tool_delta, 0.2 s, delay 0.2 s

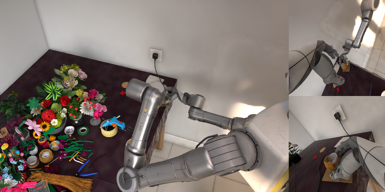R 110 1143 1129, -92 40 -3, -6 -4 100, 68, tips 12 9 134, 25 93 135, 7 93 135, -11 44 69. L 51 869 843, -10 93 35, -78 14 -61, 74, tips 11 -5 134, 26 -96 135, 7 -96 136, -11 -43 71. Camera 1176, 0 71 71, 100 0 0

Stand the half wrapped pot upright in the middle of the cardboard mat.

R504500462500500500508t499496500i500503500m500503500r500500501 L500500500t500500500i500500500m500500500r500500499
